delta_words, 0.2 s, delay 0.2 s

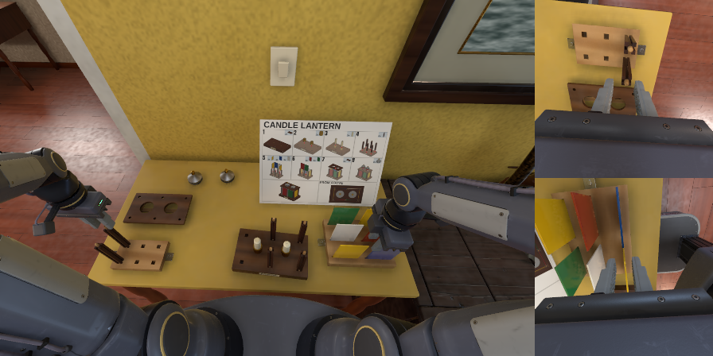R 280 573 247, 0 100 0, -5 0 -100, 22. L -439 559 291, 1 100 0, -100 1 4, 30. Base. Camera 1527, 0 78 62, 100 0 0

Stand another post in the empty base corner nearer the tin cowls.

R right 0 tipaway 0 L left 5 down 67 tipaway 0 B500500500
